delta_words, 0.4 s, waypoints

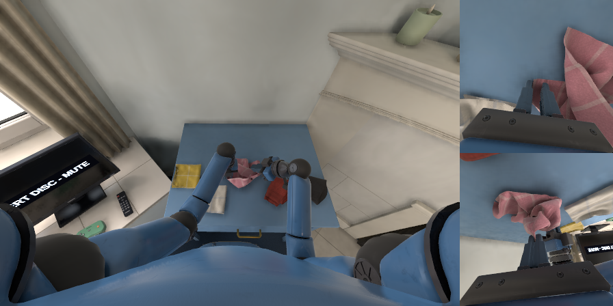R 114 681 372, -58 71 41, -57 1 -82, 2. L -8 797 393, 3 100 0, 100 -3 8, 19. Base. Head 0 56. Camera 987, 0 83 56, 100 0 0

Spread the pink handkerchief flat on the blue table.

R tipaway 0 close 2 L right 7 up 1 away 1 close 19 B500500500
